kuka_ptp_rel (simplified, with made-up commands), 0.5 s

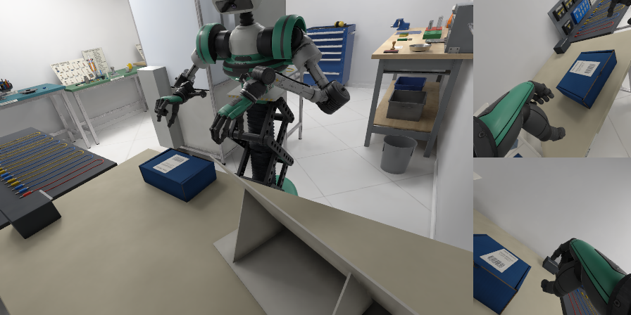R joints 7 51 -31 136 -25 -50 68, 486 -152 982, 69 8 -71, 71 8 70, 30, tips 15 16 124, 15 77 125, 7 43 74, -10 40 66, -22 39 59. L joints 29 44 -16 117 53 -72 2, 514 189 985, 15 -9 -99, -84 52 -17, 67, tips 15 -6 124, 21 -88 125, 4 -88 125, -12 -89 122, -26 -87 110. Torso joints 282. Base. Camera 1079 641 1333, -68 -52 -51, -55 83 -11

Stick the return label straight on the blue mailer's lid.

R: PTP_REL {A1 -0.09, A2 0.08, A3 0.05, A4 0.21, A5 0.02, A6 -0.13, A7 -0.01}
L: GRIP(67.1)
